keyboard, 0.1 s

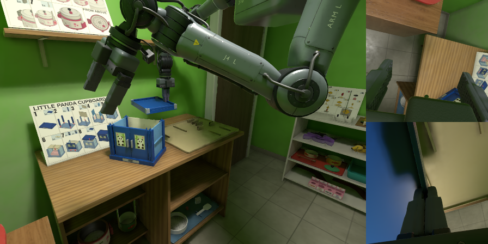R -96 237 1072, 0 100 0, 84 -1 54, 6. L -193 90 429, -51 86 0, -63 -37 68, 94. Base. Camera 500, 1 33 94, 100 -2 0

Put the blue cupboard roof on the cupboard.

R> a14 r2 s13 q7 x6
